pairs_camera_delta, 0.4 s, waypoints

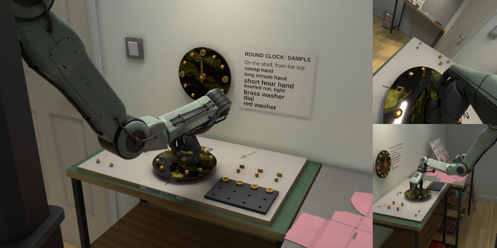R -4 123 1351, 2 92 38, -70 -26 67, 15, tips 22 32 129, 23 79 130, 8 54 82, -13 49 72. Base. Camera 1517, -2 -93 -38

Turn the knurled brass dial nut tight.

position x=+7 y=-19 z=-2 rotation rx=-0.4 ry=+0.6 rz=-0.1 grip=-1 thumb thumb_x=+1 thumb_y=+1 thumb_z=+0 index index_x=+0 index_y=+0 index_z=+0 middle middle_x=+0 middle_y=-1 middle_z=+6 ring ring_x=+0 ring_y=-1 ring_z=+8 | base forward=+0 left=+0 turn_left=+0.0
